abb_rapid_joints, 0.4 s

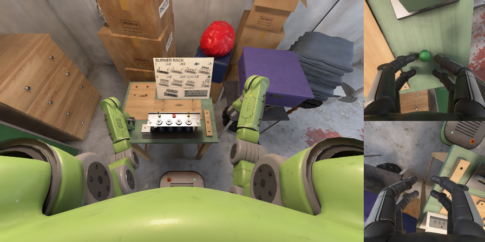R joints 18 -17 81 42 130 134 2, 482 -327 147, 0 0 -100, -34 94 0, 26, tips 18 -21 147, 18 21 147, -18 21 146, -18 -21 146. L joints 24 4 21 77 135 127 95, 464 369 20, -1 -1 -100, -96 26 0, 36, tips 19 26 146, 18 -26 146, -18 -26 147, -18 26 146. Torso joints 773. Base. Head 0 62. Camera 98 0 795, 47 0 -88, 0 -100 0
T_ROB_R: MoveAbsJ [17.9,-17.1,80.7,42.4,130.1,134.2,2.4], vmax, fine, tool0;
T_ROB_R: g_MoveTo 26.0;
T_ROB_R: Set_thumb [18.0,-21.0,146.9];
T_ROB_R: Set_index [18.4,21.0,146.5];
T_ROB_R: Set_middle [-18.4,21.0,146.4];
T_ROB_R: Set_ring [-18.4,-20.6,146.4];
T_ROB_L: MoveAbsJ [24.3,3.9,20.7,76.8,135.1,127.0,95.4], vmax, fine, tool0;
T_ROB_L: g_MoveTo 35.7;
T_ROB_L: Set_thumb [18.7,26.1,146.2];
T_ROB_L: Set_index [18.4,-25.7,146.4];
T_ROB_L: Set_middle [-18.4,-26.0,146.5];
T_ROB_L: Set_ring [-18.4,25.8,146.3];
Set_torso [773.1];
Set_base [0.0,0.0,0.0];
Set_head [-0.1,62.0];

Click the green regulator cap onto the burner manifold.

T_ROB_R: g_MoveTo 26.6;
T_ROB_R: Set_thumb [18.0,-21.6,146.5];
T_ROB_R: Set_index [18.4,20.3,146.7];
T_ROB_R: Set_middle [-18.4,21.1,146.4];
T_ROB_R: Set_ring [-18.4,-19.9,146.3];
T_ROB_L: MoveAbsJ [24.3,4.1,19.9,76.5,136.1,125.4,96.4], vmax, fine, tool0;
T_ROB_L: Set_index [18.4,-25.6,146.3];
T_ROB_L: Set_middle [-18.4,-26.0,146.2];
T_ROB_L: Set_ring [-18.4,25.9,146.2];
Set_base [-0.2,-0.1,0.0];
